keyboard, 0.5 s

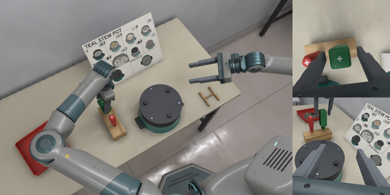R 205 909 545, -90 44 6, 7 0 100, 72. L -210 1026 447, -18 98 -10, -51 -1 86, 72. Base. Camera 1227, 0 91 42, 100 0 0

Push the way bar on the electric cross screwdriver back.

L> r76 z48
